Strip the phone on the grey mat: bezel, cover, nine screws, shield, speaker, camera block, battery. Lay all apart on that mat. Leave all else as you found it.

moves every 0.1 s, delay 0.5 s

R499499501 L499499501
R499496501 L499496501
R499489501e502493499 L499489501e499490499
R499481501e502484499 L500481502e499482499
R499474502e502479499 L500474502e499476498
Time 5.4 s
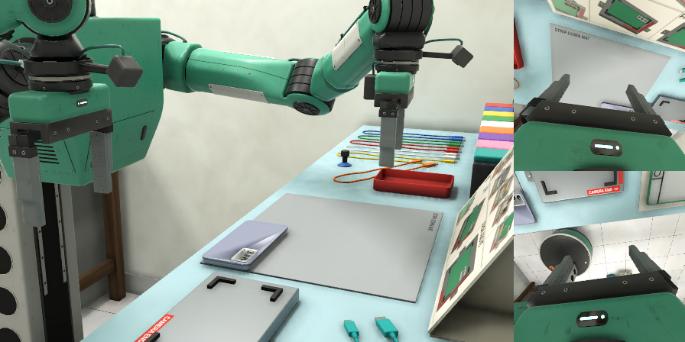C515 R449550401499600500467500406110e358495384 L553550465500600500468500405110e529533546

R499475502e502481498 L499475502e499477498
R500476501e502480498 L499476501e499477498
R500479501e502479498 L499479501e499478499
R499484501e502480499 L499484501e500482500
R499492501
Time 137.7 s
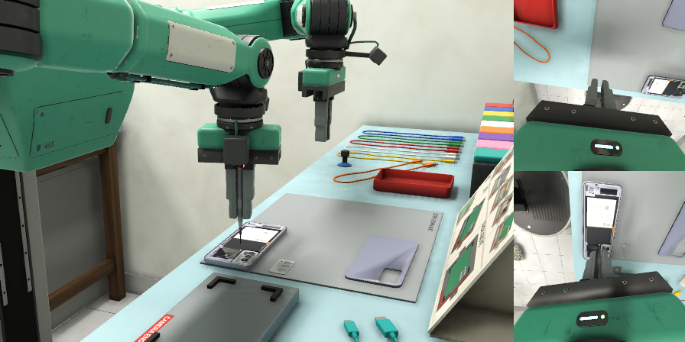C515 R494568443499600500599500485008e444496367 L531552506499600500461500408008e523497598

hold
Re501514499
Re499528495
Re500536497
R498500500e500536497
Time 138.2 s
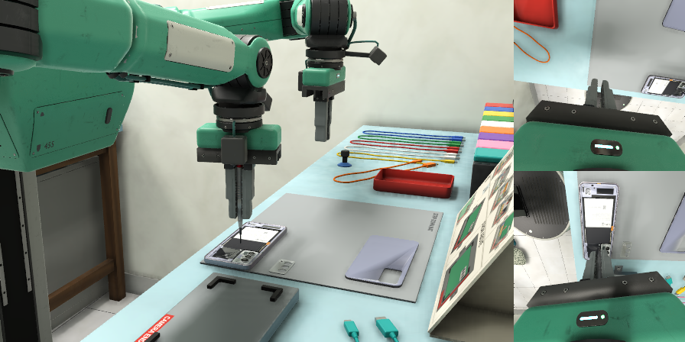C515 R494568443500600500598500482008e444496367 L531552506499600500461500408008e523497598

Re499537499
Re500537502
Re499529501
hold
R499499500500500500500
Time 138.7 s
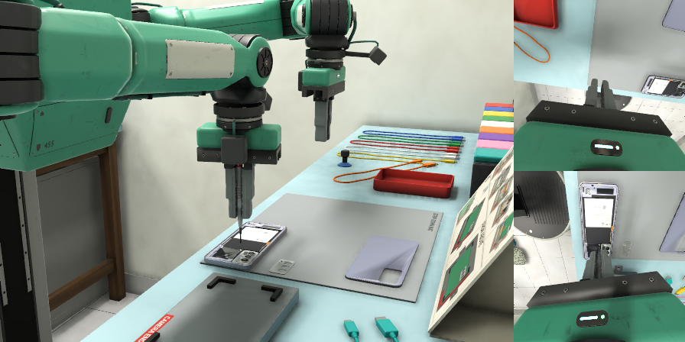C515 R494568443500600500598500482008e444505366 L531553506499600500461500408008e523497598

R499499500
hold
hold
R500503501
R501505502
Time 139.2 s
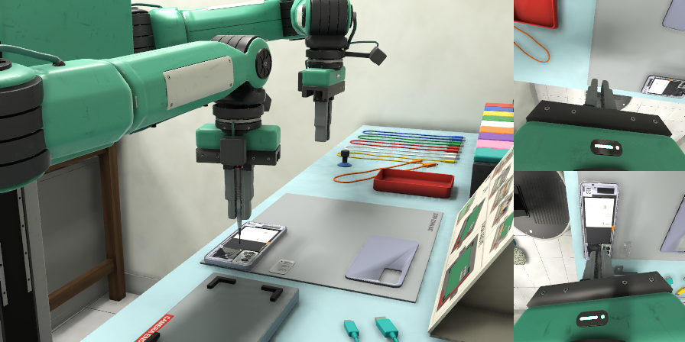C515 R494568443500600500598500482008e443519366 L531552506499600500461500408008e523497598

R500506502
R499506501
R498511499
R497517498
R497518498
R497518498500496502500
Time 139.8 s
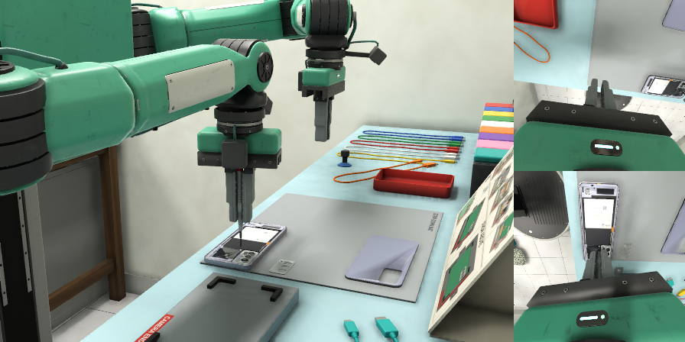C515 R494570443500600500598500482008e444520366 L531552506499600500461500408008e523497598

R497518498500476502500
R497518498499454502500
R497518498499442501500
R497518498499439501500
R497518498499438501500e498501498
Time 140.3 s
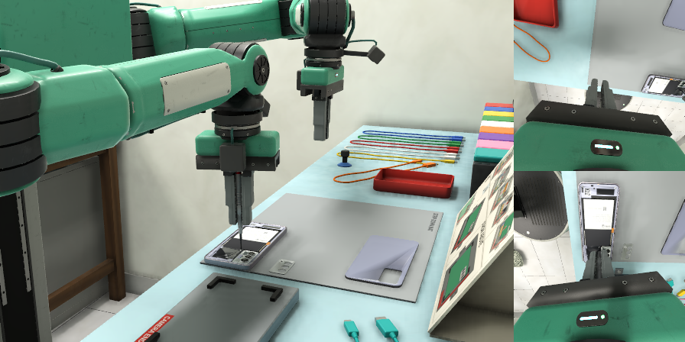C515 R494571444502600500598498483008e443521366 L530552506500600500461500408008e523497598

R497518498499438502500e499502499
R497518498499438502500e499502499
R497518497499438501500e498504499
R498516497500438501500e499502500
R498514498500438502500
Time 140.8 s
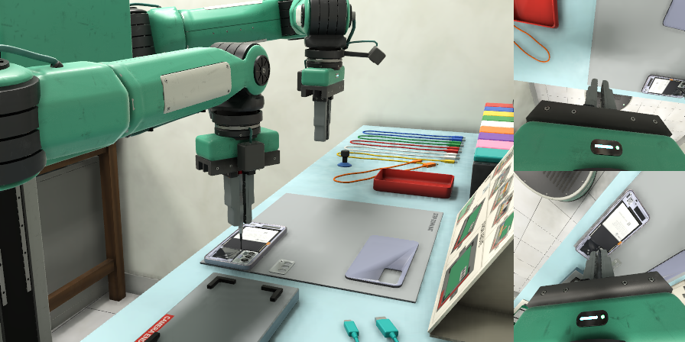C515 R494571444501600500578499563008e443520366 L530552506500600500461500408008e524498597

R499512498499439501500
R499510498499439500500
R499508499499438500500
R499507499499438501500
R499506499499438501500e501496500
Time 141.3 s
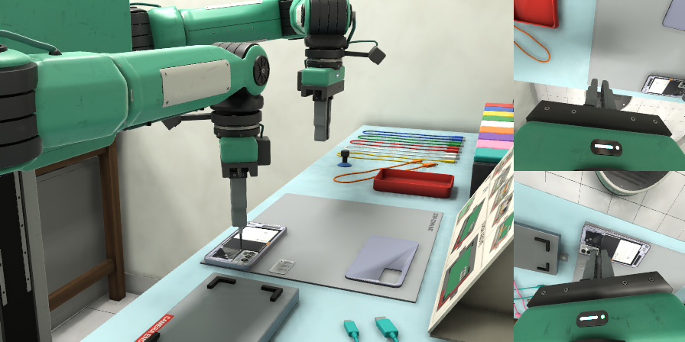C515 R494571443501600500480500598008e443517365 L530552506500600500461500408008e524497597

R499506499500439501500
R499506499500439500500
R499506499500439500500
R499506500499438500500
R500506500499438500500e502500502
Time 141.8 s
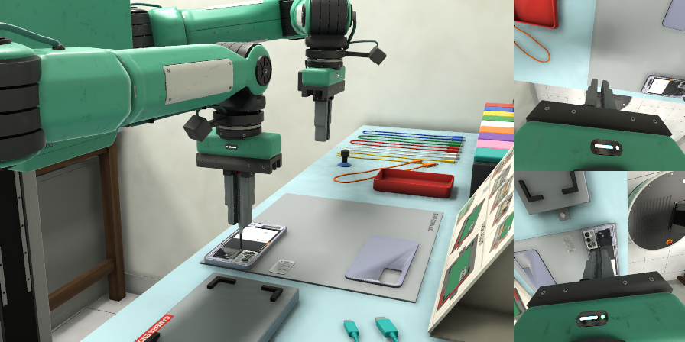C515 R494571443500600500404500528008e443515365 L531552506500600500461500408008e523497597

R500506500499439500500e502498502
R499506500500439500500e501498501
R499506500500439500500
R499506500499438500500
R499506500499438500500
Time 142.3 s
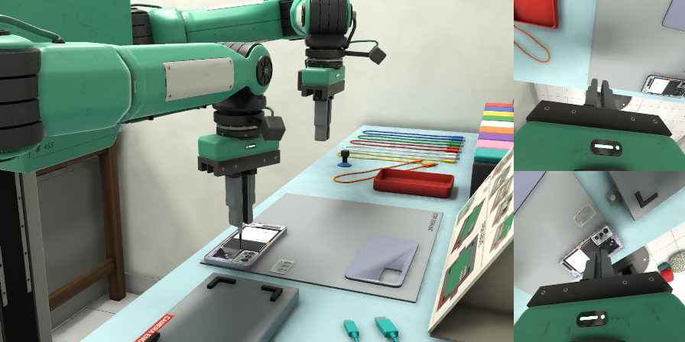C515 R494571443501600500423500436008e443513365 L531552506500600500461500408008e523498598

R498506500499442500500
R498506500500463500500
R499506499500485500500
hold
hold
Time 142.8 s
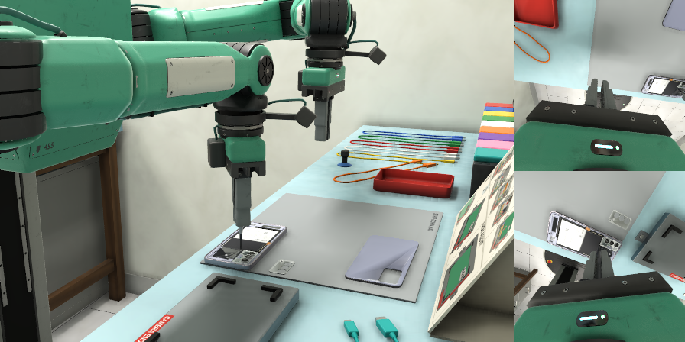C515 R494571443500600500532500405008e444511365 L531552506500600500461500408008e523498598

R499500500
R499496500500504500500
R500495500500524500500e502495502
R499495500500546500500
R498497499500558500500
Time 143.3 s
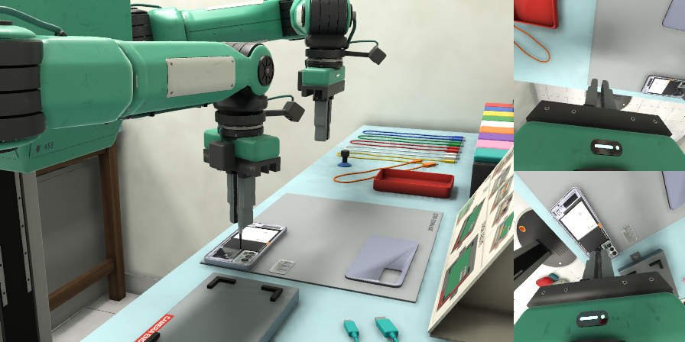C515 R494571443500600501569500427008e444511366 L531552506500600500461500408008e523498598

R498499499500560500500
R499498499500560500500
R499498499500560500500e501499501
R499498499500561500500
R499498500500561500500
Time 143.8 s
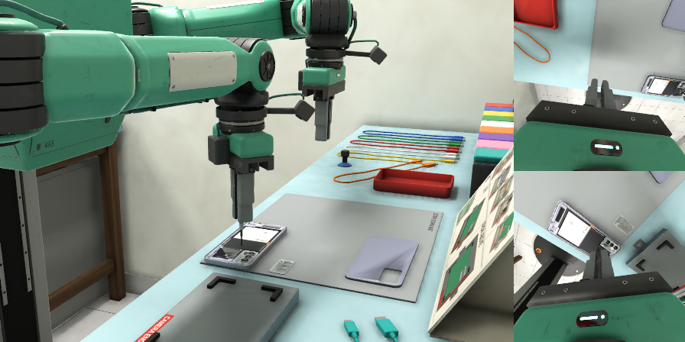C515 R495569443500600500532500405008e444510366 L531552506500600500461500408008e523497598

R498498500501561500500
R498499500501560499500
R498499500500560499500e500499500
R498499500500561500500
R498499500500561500500
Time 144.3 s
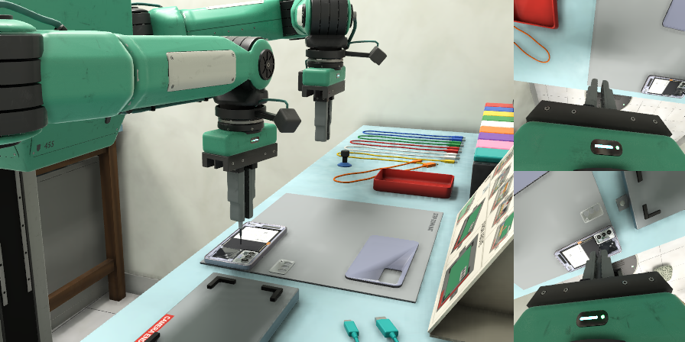C515 R494569443500600499431499428008e444510366 L531552506499600500461500408008e523497598

R498500500500561500500
R498500501500560500500
R498499501500560500500e502501502
R499499501500561500500
R499499501500561500500
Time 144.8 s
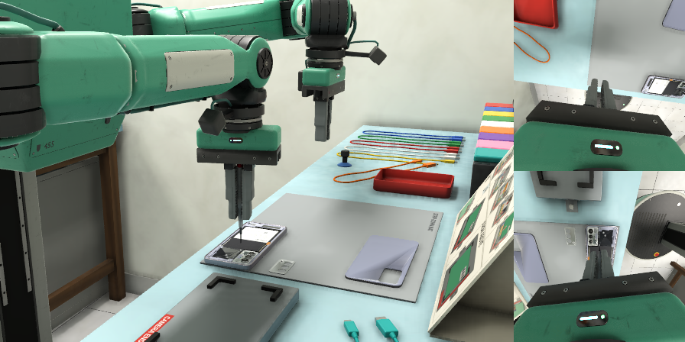C515 R494568443500600500404500528008e444511365 L531552506499600500461500408008e523497598

R499500501500561500500e500501499
R499500501500561500500
R499499501500560500500
R500498501500560500500
R500499500500561500500
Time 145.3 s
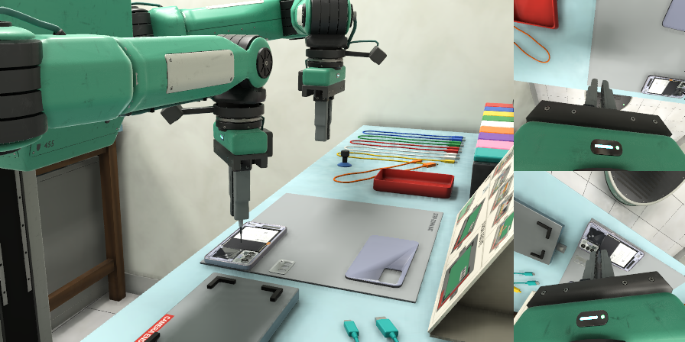C515 R494568443500600500480500598008e444512365 L531552506500600500461500408008e523497598

R500500500500561500500
R500500500500561500500e500502500
R500499501500556500500
R500499501500536500500
R499500500500515500500
